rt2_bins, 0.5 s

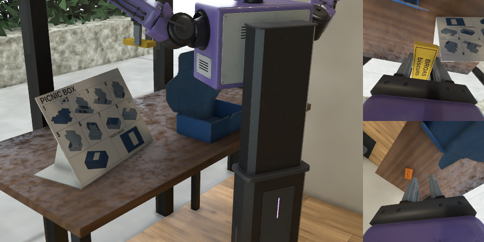R 450 -195 306, 0 -1 -100, 12 99 -1, 30. L 399 250 359, 8 5 -100, -50 87 1, 51. Base. Camera -1219 771 671, 87 -36 -35, -38 -92 0

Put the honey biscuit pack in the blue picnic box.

0 128 128 128 128 128 128 173 72 50 128 128 128 125 144 128 128 128
